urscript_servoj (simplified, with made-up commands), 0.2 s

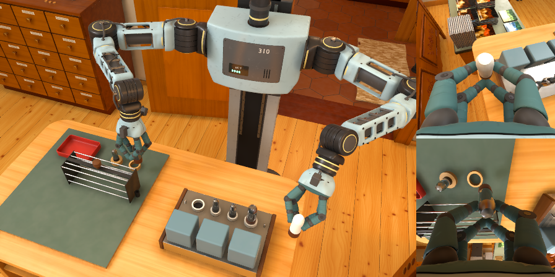R joints 99 75 -99 120 83 -81 -39, 451 -306 121, 20 -2 -98, 10 100 0, 18, tips 18 -16 129, 19 19 130, -19 4 129, -19 -4 129. L joints 89 63 -86 108 -115 50 -56, 611 214 196, 70 -25 -67, -34 -94 0, 19, tips 19 17 129, 19 -18 130, -19 -4 130, -19 4 130. Torso joints 702. Base. Camera 1120 124 976, -67 -18 -72, -26 97 0
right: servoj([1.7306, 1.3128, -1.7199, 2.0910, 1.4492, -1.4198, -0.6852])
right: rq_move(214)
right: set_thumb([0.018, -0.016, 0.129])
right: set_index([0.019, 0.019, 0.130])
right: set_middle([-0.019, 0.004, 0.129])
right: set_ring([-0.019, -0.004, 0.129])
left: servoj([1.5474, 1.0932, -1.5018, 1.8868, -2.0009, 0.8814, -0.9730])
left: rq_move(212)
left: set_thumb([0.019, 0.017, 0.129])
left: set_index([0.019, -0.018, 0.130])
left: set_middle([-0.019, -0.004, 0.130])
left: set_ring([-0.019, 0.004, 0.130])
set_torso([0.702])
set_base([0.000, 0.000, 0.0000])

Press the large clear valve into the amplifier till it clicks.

right: servoj([1.7794, 1.0710, -1.7243, 1.9937, 1.4940, -1.4511, -0.5120])
right: rq_move(247)
right: set_thumb([0.018, 0.017, 0.108])
right: set_index([0.019, -0.031, 0.087])
right: set_middle([-0.019, -0.039, 0.083])
right: set_ring([-0.019, 0.039, 0.083])
left: servoj([1.5510, 1.0944, -1.4994, 1.8871, -1.9948, 0.8851, -0.9766])
left: rq_move(245)
left: set_thumb([0.019, -0.018, 0.108])
left: set_index([0.019, 0.032, 0.085])
left: set_middle([-0.019, 0.039, 0.083])
left: set_ring([-0.019, -0.039, 0.082])
set_torso([0.699])
